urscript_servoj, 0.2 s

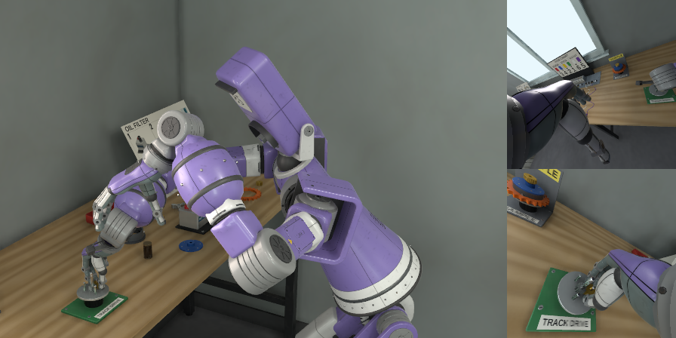R joints 120 1 -101 68 60 -97 117, 606 11 61, 0 0 -100, 66 -75 0, 20, tips 14 27 124, 24 62 125, 6 64 125, -10 43 56. L joints 135 67 -55 108 86 -105 38, 463 308 380, 0 0 -100, -100 0 0, 96, tips 15 12 123, 21 -106 124, 4 -106 125, -13 -107 122. Torso joints 361. Base. Camera 297 1460 933, -6 -93 -36, -100 6 1
servoj([2.0861, 0.0194, -1.7576, 1.1941, 1.0395, -1.6852, 2.0484]) # right
rq_move(201) # right
set_thumb([0.014, 0.027, 0.124]) # right
set_index([0.024, 0.062, 0.125]) # right
set_middle([0.006, 0.064, 0.125]) # right
set_ring([-0.010, 0.043, 0.056]) # right
servoj([2.3552, 1.1753, -0.9614, 1.8912, 1.4945, -1.8337, 0.6599]) # left
rq_move(0) # left
set_thumb([0.015, 0.012, 0.123]) # left
set_index([0.021, -0.106, 0.124]) # left
set_middle([0.004, -0.106, 0.125]) # left
set_ring([-0.013, -0.107, 0.122]) # left
set_torso([0.361])
set_base([0.000, 0.000, 0.0000])

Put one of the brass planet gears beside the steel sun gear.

servoj([2.1098, 0.0259, -1.7382, 1.2077, 1.0516, -1.7096, 2.0377]) # right
rq_move(191) # right
set_thumb([0.014, 0.026, 0.124]) # right
set_index([0.024, 0.064, 0.125]) # right
set_middle([0.006, 0.065, 0.125]) # right
set_base([0.000, 0.000, 0.0003])
